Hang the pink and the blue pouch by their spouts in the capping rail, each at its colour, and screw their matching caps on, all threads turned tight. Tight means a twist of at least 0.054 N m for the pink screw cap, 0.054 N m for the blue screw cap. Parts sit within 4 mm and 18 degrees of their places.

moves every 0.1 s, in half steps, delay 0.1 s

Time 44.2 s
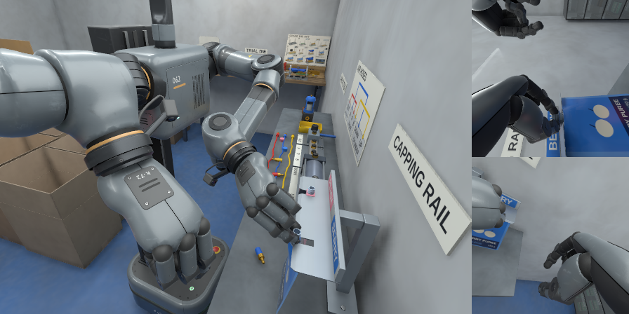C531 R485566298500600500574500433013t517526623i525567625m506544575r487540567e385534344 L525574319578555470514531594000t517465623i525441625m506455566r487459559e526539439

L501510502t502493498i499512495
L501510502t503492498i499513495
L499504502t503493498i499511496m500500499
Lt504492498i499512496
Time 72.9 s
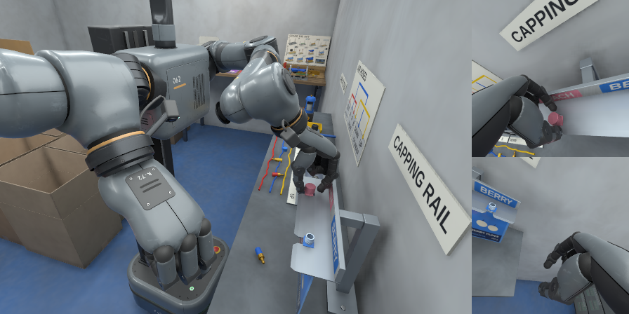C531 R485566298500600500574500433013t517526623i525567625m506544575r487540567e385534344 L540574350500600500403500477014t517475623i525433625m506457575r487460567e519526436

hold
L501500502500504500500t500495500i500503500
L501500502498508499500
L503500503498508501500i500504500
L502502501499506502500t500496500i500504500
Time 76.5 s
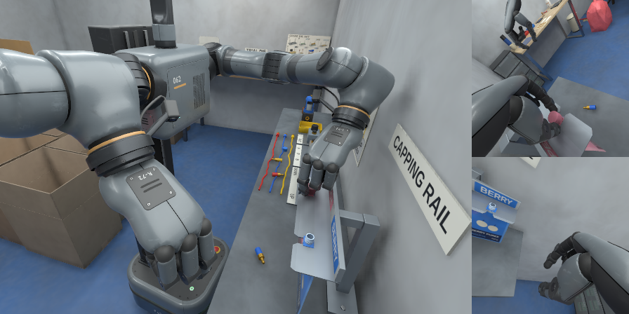C531 R485566298500600500574500433013t517526623i525567625m506544575r487540567e385534344 L541575347501600500566499575007t515470624i525437625m506455564r486458557e534536448

L501492502500476500500t500502500i500497500
L501488502500464500500t500503500i500497500
L501488502498454499500t501504500m500501503r500501503
L501490502498436499500m500501507r500501505e530472555
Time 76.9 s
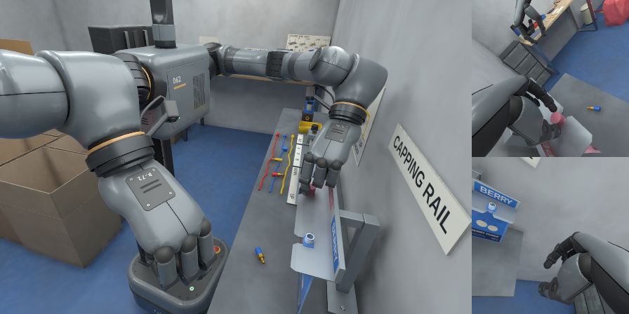C531 R485566298500600500574500433013t517526623i525567625m506544575r487540567e385534344 L542573347501600500548499588012t515473624i525434625m506455564r486458557e540534455

L501494504500418500500i500499500m500501507r500500506e524460553
L500496506499408502500i500499500m500500506r500501506
L498500506499404502500m500500505r500501505
L499500504500402500500
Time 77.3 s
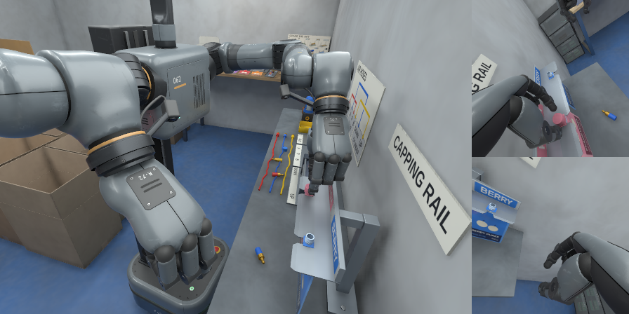C531 R485566298500600500574500433013t517526623i525567625m506544575r487540567e385534344 L542571348501600501498500600014t516475623i525433625m506457571r487459563e543527462

L497500503498400499500r500500502
L498498501498398499500r500500501e469470457
L498498501498396499500
L498498501501394498500
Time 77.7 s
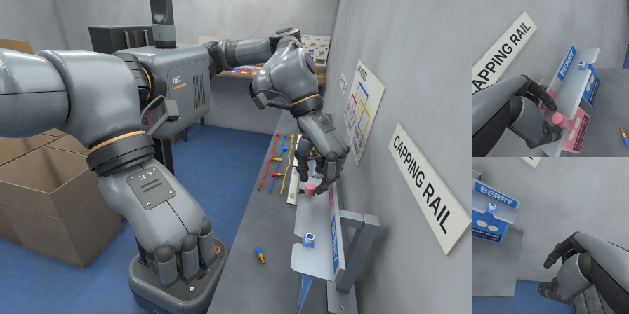C531 R485566298500600500574500433013t517526623i525567625m506544575r487540567e385534344 L542571349500600500431500573014t516475623i525433625m506457574r487460566e539520458

L498498501501396498500e434496420
L496502501500404500500
L496506501500420500500
L495512503502442501500
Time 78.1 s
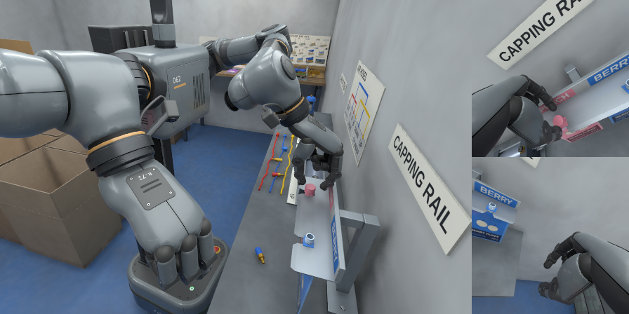C531 R485566298500600500574500433013t517526623i525567625m506544575r487540567e385534344 L541571349501600499400501507014t516475623i525433625m506457574r487460567e527520443

L497518503502466501500
L499514502500484500500
hold
Li500499500
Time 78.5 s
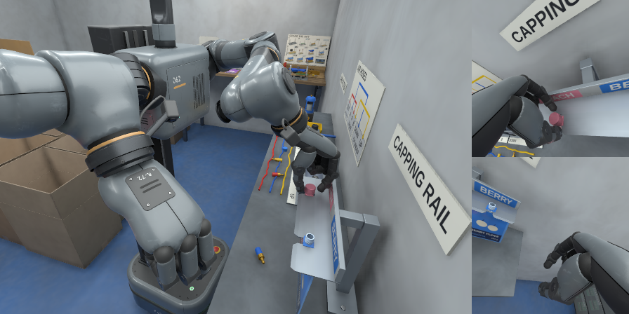C531 R485566298500600500574500433013t517526623i525567625m506544575r487540567e385534344 L540574349500600500403500477014t516475623i525433625m506457574r487460567e519524436

hold
L500502500t500499500
L500502500500502500500t501495500i500503500
L502502501502506501500
L503502503502510501500t500496500
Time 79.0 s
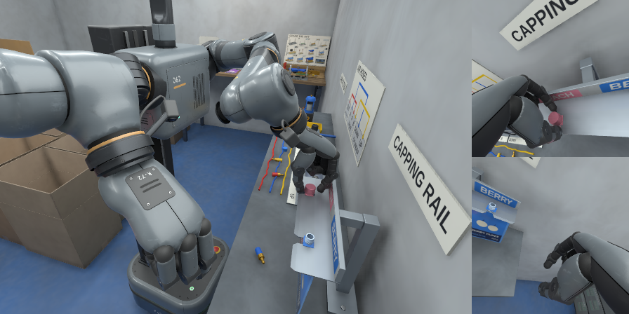C531 R485566298500600500574500433013t517526623i525567625m506544575r487540567e385534344 L540574349501600500403500477012t517474623i525433625m506457574r487460567e519524436

L501502502t500496500i500504500
L500502500499514502500t500496500e511490512
L500502500499526502500t500501500i500504500
L502502501500546500500t501496499i500503499
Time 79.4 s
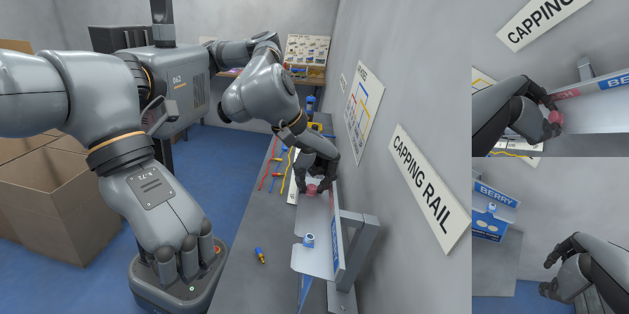C531 R485566298500600500574500433013t517526623i525567625m506544575r487540567e385534344 L541575350500600500401500485007t517470624i525437625m506457574r487460567e521523438

L502504499500566500500t501490497i499509497m500500498r500500497
L502504499501584502500t502483495i499514495m500500497
L502504499501594502500m500500497r500500497e557494569
L501504496501600502500t502484495i499514495m500500497r500500497
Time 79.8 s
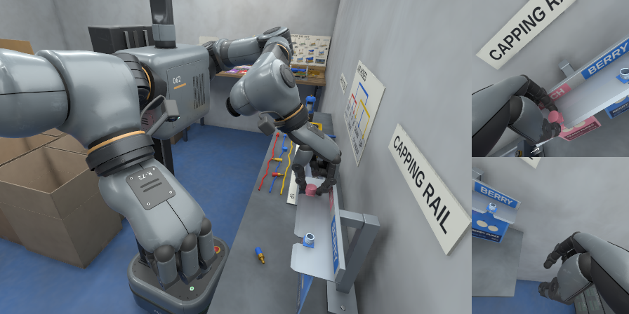C531 R485566298500600500574500433013t517526623i525567625m506544575r487540567e385534343 L541575349501600501405500530005t516469623i525438624m506457573r487460564e532521448

L499504496501604504500m500500497r500500497
L499506496499604504500m500500497r500500497
L499506496499598502500t504485496m500500497r500500497e523524534
L499504496499596502500
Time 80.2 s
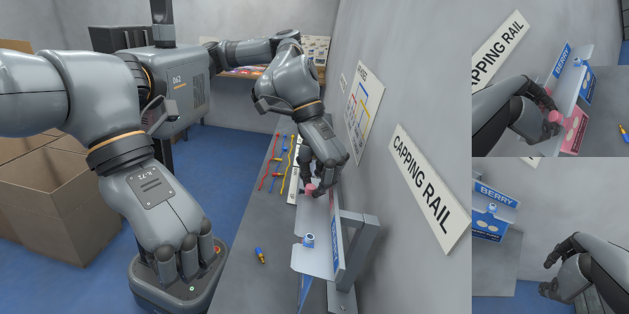C531 R485566298500600500574500433013t517526623i525567625m506544575r487540567e385534344 L542574349500600501451500587004t515468623i525438624m506456569r487460561e542523461

L497504495499592502500m500500497r500499497
L497504495499586502500
L497504495499572502500
L499504498499550502500m500499498r500499499
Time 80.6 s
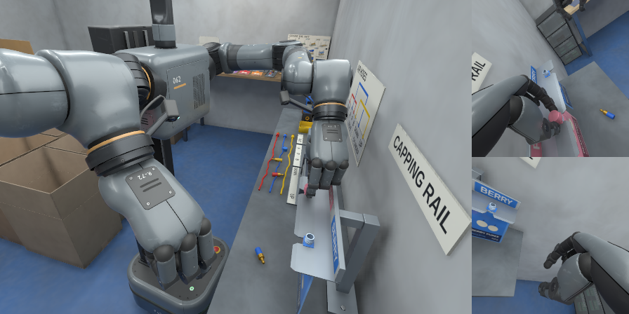C531 R485566298500600500574500433013t517526623i525567625m506544575r487540567e385535344 L542575348501600500517500599004t516468623i525438624m506456566r487459557e543530461

L499504498500526500500
hold
hold
L501504498501500502500
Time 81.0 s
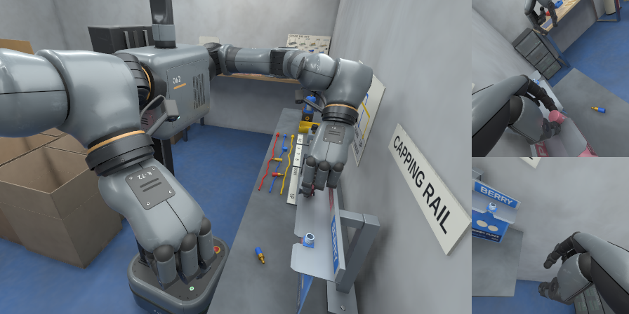C531 R485566298500600500574500433013t517526623i525567625m506544575r487540567e385534344 L541575348501600500540500592005t516468623i525438624m506455564r487458557e541534457

hold
L501504498500508500500
L503504497500518500500
L506502495502532501500
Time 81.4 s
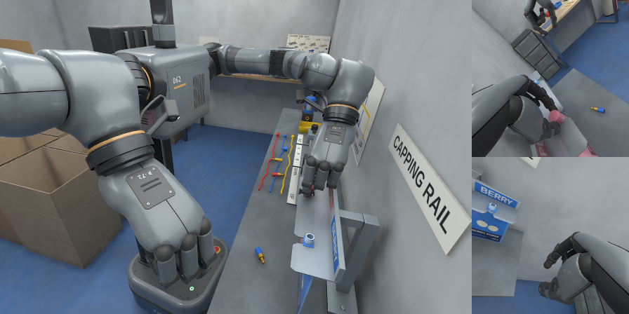C531 R485566298500600500574500433013t517526623i525567625m506544575r487540567e385534344 L541575348500600500542500591005t516468623i525438624m506455564r487458557e540534456

L508502494502544501500t503484495i499515495r500499500
L506502495499536502500t503487496i499513495
Lt503485495i499515494
hold
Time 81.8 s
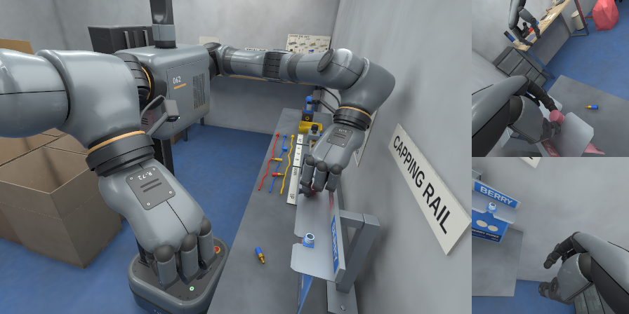C531 R485566298500600500574500433013t517526623i525567625m506544575r487540567e385534344 L542575347499600500564500577004t517468623i525438624m506455564r486457556e534535447

hold
L500502500
hold
hold
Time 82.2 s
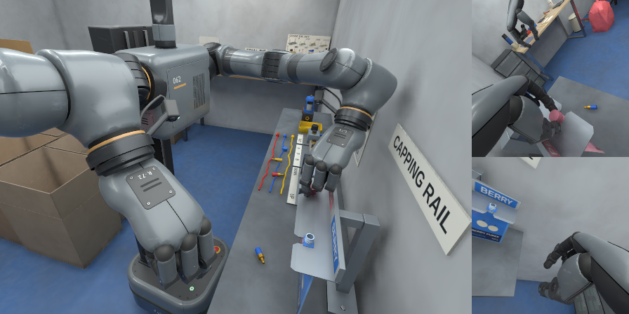C531 R485566298500600500574500433013t517526623i525567625m506544575r487540567e385534344 L542575347499600500565500576004t517467623i525438624m506455564r486457557e534535447

hold
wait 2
Le499510496
Re501502498 Li499514495e499520496
L500502500500502500500t501493498i499507498
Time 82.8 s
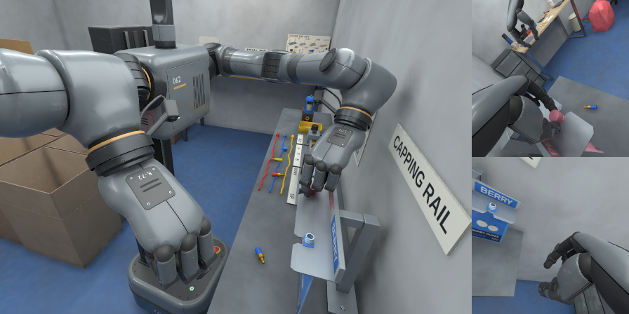C531 R485566298500600500574500433013t517526623i525567625m506544575r487540567e385535343 L542575347499600500565500576004t517467623i525438624m506455564r486457557e533537447

L500500500501502498500t501500500i500499500
L500500500t500501500
Lt500502500i500499500
L500498500500492500500t500502500i500498500
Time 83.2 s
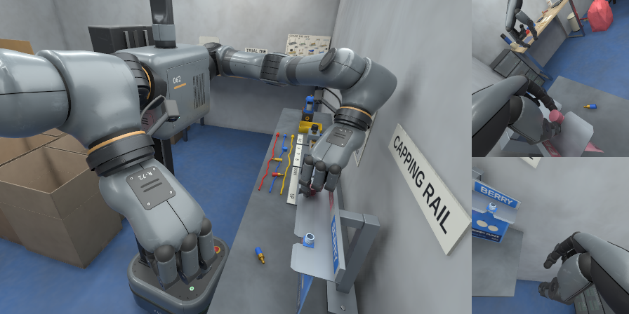C531 R485566298500600500574500433013t517526623i525567625m506544575r487540567e385535343 L542575347500600501565499576007t517469623i525437624m506455564r486457557e533537446

L500494500498480499500t500503500i500497500
L501490502498468499500i500497500e531496536
L501486504500460500500t500504500m500501504r500502504e529496542
L501488504500442500500m500501507r500501505e532500547
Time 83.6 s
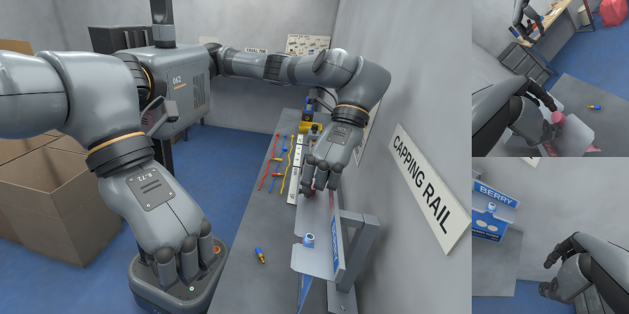C531 R485566298500600500574500433013t517526623i525567625m506544575r487540567e385535343 L542574347501600500555499584011t517472623i525434624m506455564r486457557e537537451

L501492504500420500500i500499500m500501507r500501505
L498498506500406500500m500500506r500501505
L497496503498404499500m500500504r500501505
L496500505498402499500m500499503r500501504
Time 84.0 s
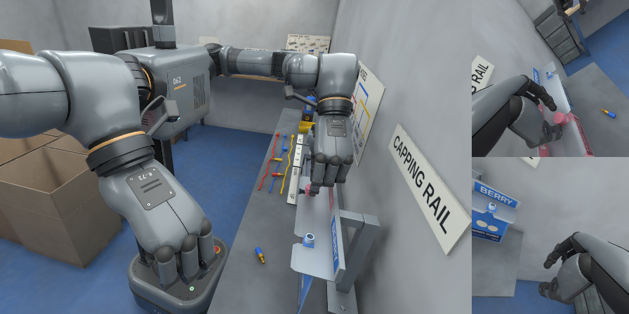C531 R485566298500600500574500433013t517526623i525567625m506544575r487540567e385535343 L543572348501600501502499600014t517475623i525433625m506457572r487459562e543535461

L496498505498398499500
L497498503500398500500
L498498501500396500500e464480445
L498498501500396500500e450470431
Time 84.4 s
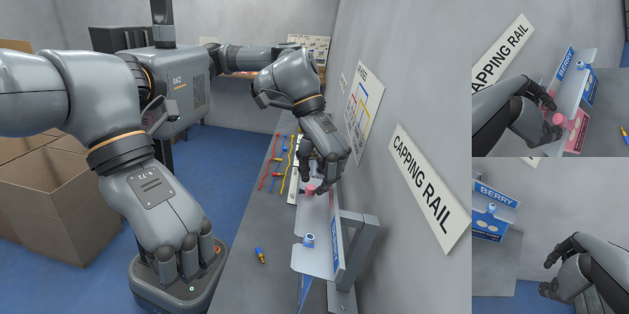C531 R485566298500600500574500433013t517526623i525567625m506544575r487540567e385535343 L542572349500600501434499575014t517475623i525432625m506456574r487460566e541530458

L496498501501396498500
L495500503501402498500e432492427
L495506503501416498500
L498512501501438498500e440496449
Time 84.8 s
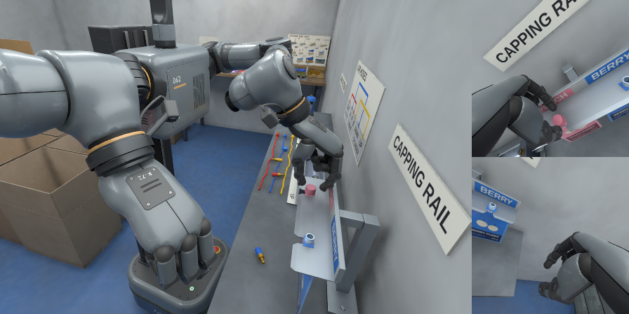C531 R485566298500600500574500433013t517526623i525567625m506544575r487540567e385535343 L541571349500600500400500510014t517475623i525433624m506456575r487460566e529527443

L498518501500464500500e461494470
L499514502500482500500i500499501e479500481
L501508502i500498501e492502491
L502502501500498500500
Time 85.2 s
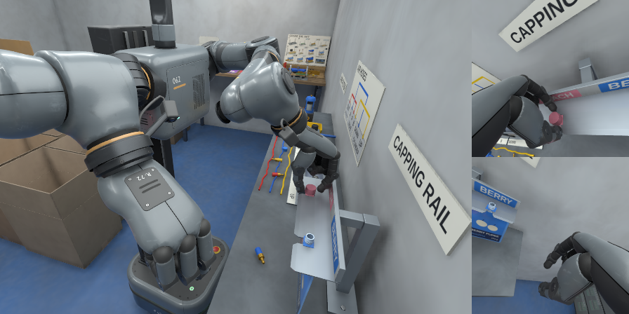C531 R485566298500600500574500433013t517526623i525567625m506544575r487540567e385535343 L540574349500600500402500478014t517475623i525433625m506456575r487460566e520526436

hold
Li500498500
L504500501501502502500t500495500i499505500
L505500504501506502500
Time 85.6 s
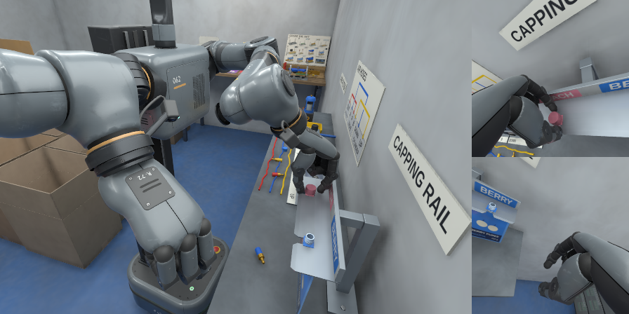C531 R485566298500600500574500433013t517526623i525567625m506544575r487540567e385535343 L540575349501600500403501477014t517475623i525433625m506456575r487460566e520526436

L505500504499508502500i500505500
L502502501499508502500t500496500i499506500
L500502500500516500500t500501500i499506500
L500502500500534500500t501497499i500503499
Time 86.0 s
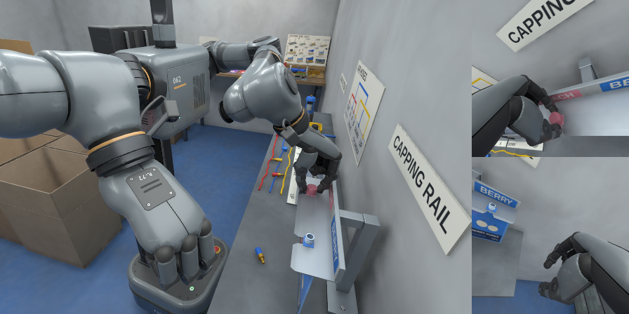C531 R485566298500600500574500433013t517526623i525567625m506544575r487540567e385535343 L541575350499600500402499482008t517472624i525438625m506456575r487460566e522526437

L502504501500542500500t501490497i499509496m500500498r500500498
L502502501499534502500t501483495i499513494m500500497r500500497
L500502500499522502500t501482495i499514494m500500497
L500502500500518500500i499514494m500500497r500500497
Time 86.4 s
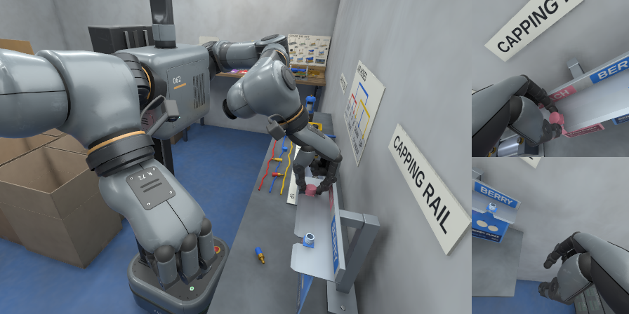C531 R485566298500600500574500433013t517526623i525567625m506544575r487540567e385535343 L542575350500600500400500507007t517471623i525441625m506456573r487460565e528525443

L500500500500518500500m500500497r500500497
L500500500500500500500m500500497
Lm500500497r500500497
hold
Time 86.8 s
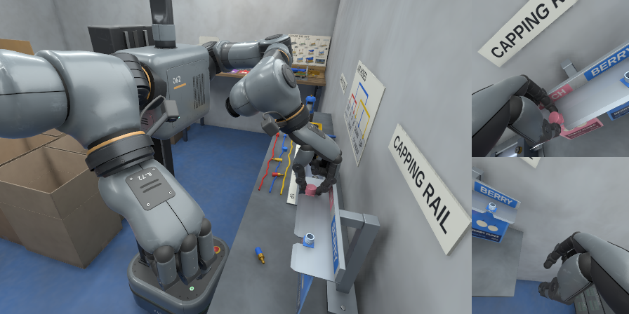C531 R485566298500600500574500433013t517526623i525567625m506544575r487540567e385535343 L542575350500600500401500515006t516470623i525440624m506456569r487460561e530525445

Lm500500497r500499497
hold
hold
Lm500499498r500499499
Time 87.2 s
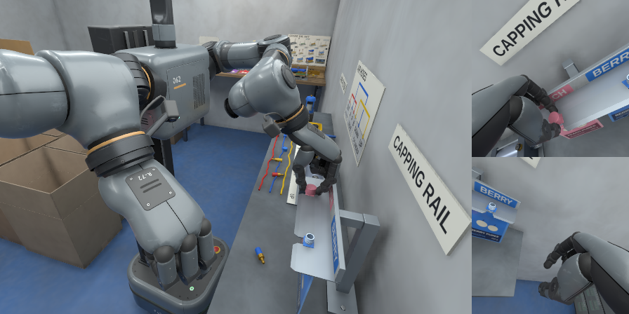C531 R485566298500600500574500433013t517526623i525567625m506544575r487540567e385535343 L541575349500600500401500513006t516470623i525440624m506456566r487459558e530525444

L500500500500510500500t503483495i499516494m500499498r500499499
L502500501500528500500
L502500501500538500500
L502500501499542502500
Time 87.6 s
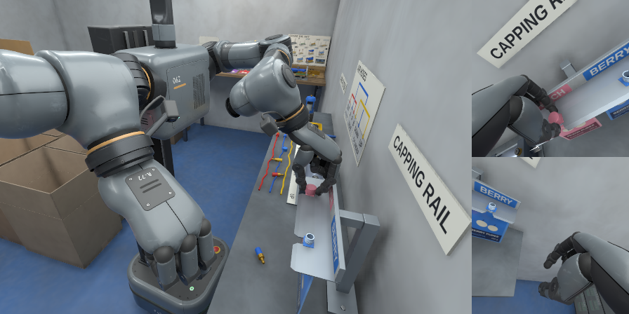C531 R485566298500600500574500433013t517526623i525567625m506544575r487540567e385535343 L542575349500600500403500522006t516470623i525440624m506455564r487458557e532525446

L500500500499532502500
L500500500500514500500
hold
hold
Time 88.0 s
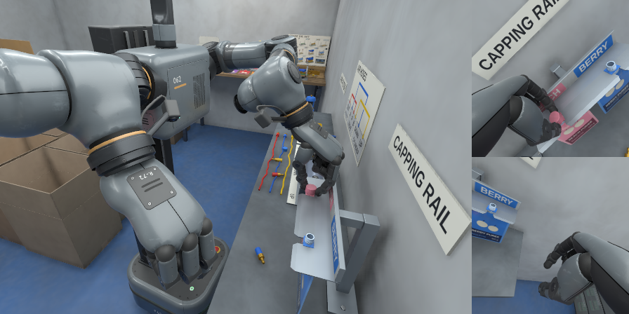C531 R485566298500600500574500433013t517526623i525567625m506544575r487540567e385535343 L542575349500600500409500543006t517470623i525440625m506455564r486458557e536526451

hold
hold
hold
hold
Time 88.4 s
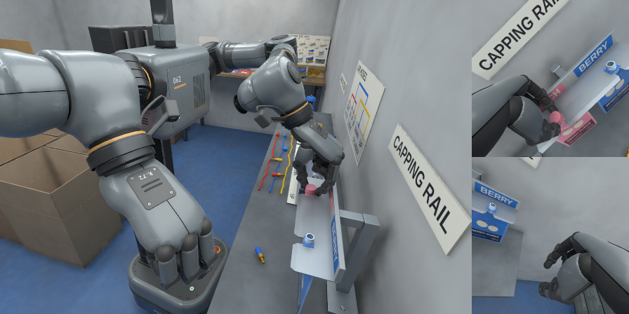C531 R485566298500600500574500433013t517526623i525567625m506544575r487540567e385535343 L542575349500600500409500542005t516469623i525440625m506455564r486458557e536526451

hold
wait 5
L498500499500502500500t503486496i499514495
Lt501494498i499506498
L498498499t500501500i500499500
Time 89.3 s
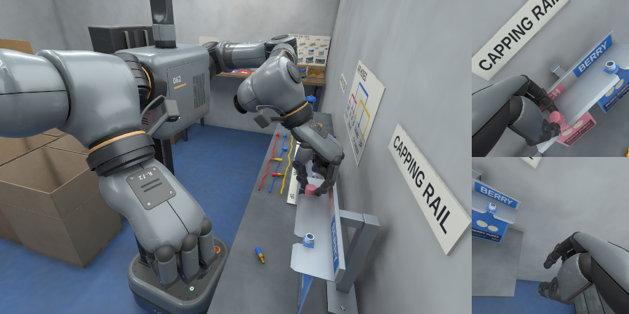C531 R485566298500600500574500433013t517526623i525567625m506544575r487540567e385535343 L542575349500600500410500543005t516469623i525440625m506455564r486458557e536526451

L500498500500498500500t500501500
L500496500500488500500t500502500i500499500
L500492500500476500500t500502500i500498500
L498488501500472500500t500504500i500495500m500500501
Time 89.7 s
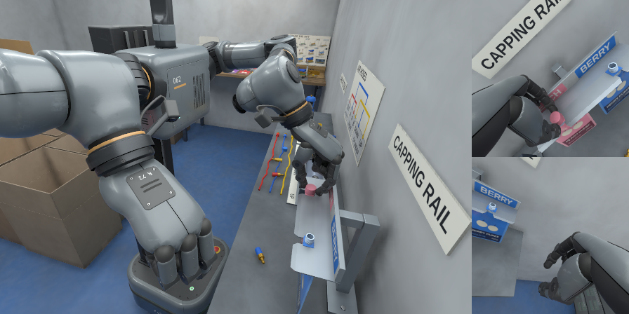C531 R485566298500600500574500433013t517526623i525567625m506544575r487540567e385535343 L542574349500600500407500537009t516472623i525438625m506455564r486458557e535526450

L498486501500468500500t501504500i501495500m500501505r500501505
L498486499501454498500t501502500m500500506r500502506
L496492499501442498500i500498500m500500506r500502507e450496452
L494502498500444500500m500500506r500501505
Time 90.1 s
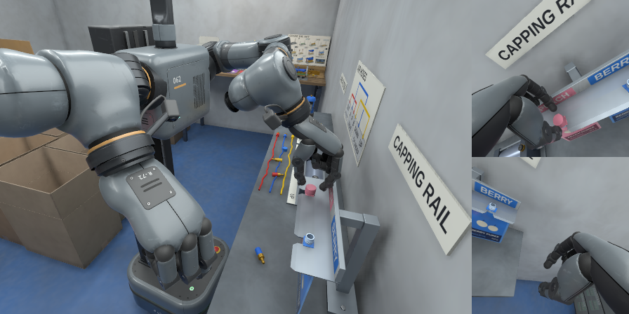C531 R485566298500600500574500433013t517526623i525567625m506544575r487540567e385535343 L541571349500600500400500508015t516475623i525433625m506455569r487459562e530525444

L496508499500454500500r500500504
L498514501501470498500m500501504
L499516502501484498500e481502486
Le492494498
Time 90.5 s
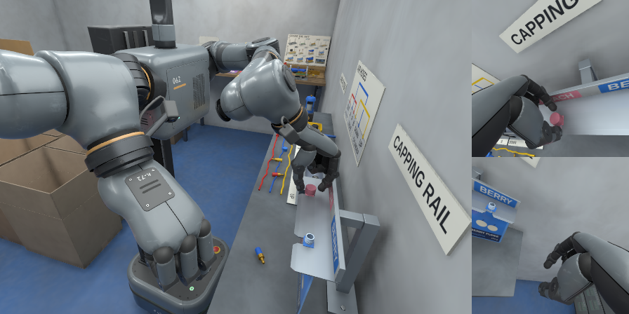C531 R485566298500600500574500433013t517526623i525567625m506544575r487540567e385535343 L540574349500600500402500478014t516475623i525432625m506456574r487460566e521527436

L502502501
Li500499500
hold
hold
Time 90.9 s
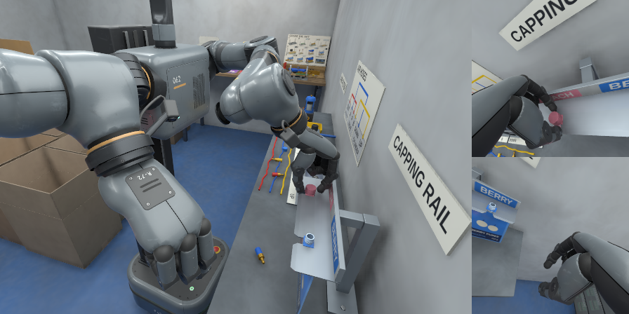C531 R485566298500600500574500433013t517526623i525567625m506544575r487540567e385535343 L540574349500600500403500477014t516475623i525433625m506456575r487460567e520526435

Li500498500
hold
hold
Li500498501
hold
Li500498501
Li500498500
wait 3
L502502501499502502500t500496500i499504500
L504502501499506502500
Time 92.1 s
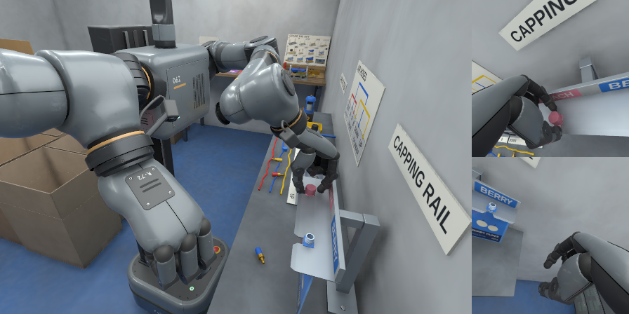C531 R485566298500600500574500433013t517526623i525567625m506544575r487540567e385535343 L540574349500600500403500477014t516475623i525432625m506456575r487460567e520526436

L506502502499508502500i499505500
L504500501500508500500t500497501i499505500
L500502500500516500500t500502500i499505500
L500502500500532500500i500504500
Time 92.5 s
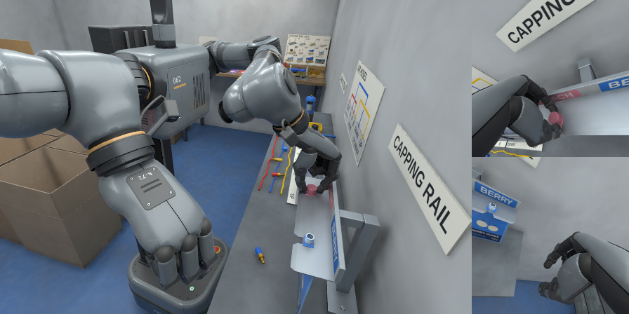C531 R485566298500600500574500433013t517526623i525567625m506544575r487540567e385535343 L541575350500600500402500482008t516472624i525438625m506456575r487460567e522526437

L502502501499544502500t501494498i500506498m500500499r500500499
L502504501499548502500t501486497i499510496m500500497r500500497
L500504500500548500500t502481495i499514494
L500502500500548500500m500500497r500500497
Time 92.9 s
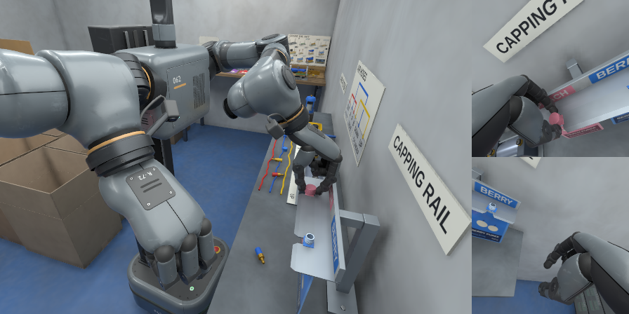C531 R485566298500600500574500433013t517526623i525567625m506544575r487540567e385535343 L542575349500600499401500515007t517471623i525440625m506456573r487460565e531525446

L500502500500548500500i499515494m500500497r500500497
L500502500500548500500m500500497r500500497
L501502498499542502500t500484495m500500497r500500497
L500500500500494500500
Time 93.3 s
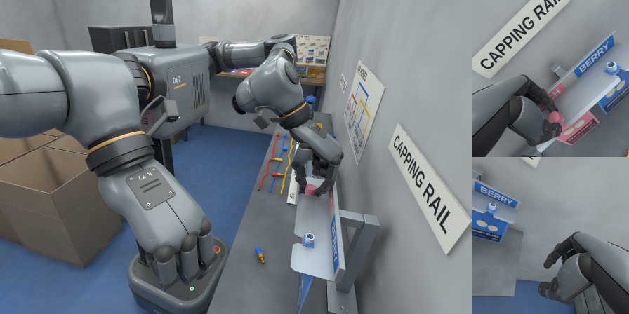C531 R485566298500600500574500433013t517526623i525567625m506544575r487540567e385535343 L542575349501600500411501545006t518470623i525440625m506456570r487460561e536525452

Lm500500497r500499497
hold
hold
Lm500500497r500499498
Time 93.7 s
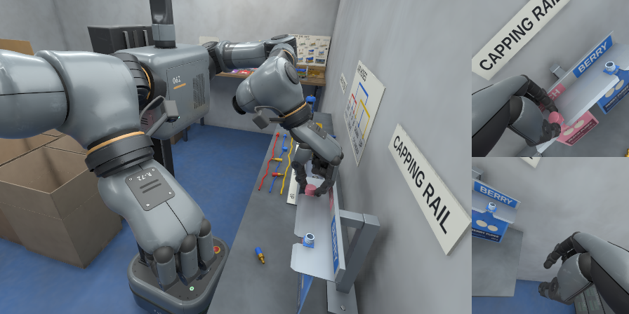C531 R485566298500600500574500433013t517526623i525567625m506544575r487540567e385535343 L542575349501600500409501542005t516470623i525440625m506456567r487459558e536526451

hold
L500500500500498500500
L502500501501490502500
L502500501501484502500
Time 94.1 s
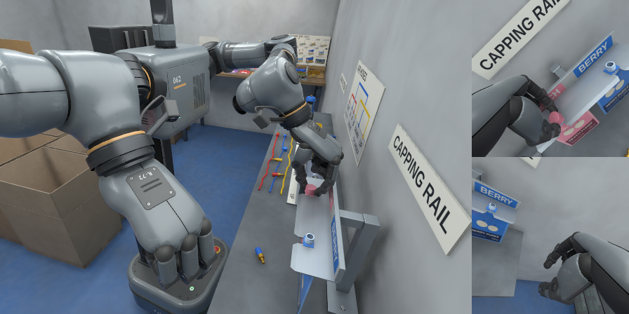C531 R485566298500600500574500433013t517526623i525567625m506544575r487540567e385535343 L542575349501600499409501541005t516470623i525440625m506456564r486458556e536526451

L504500499500482500500
L504500499500484500500
L504500501500490500500
L502500501500494500500
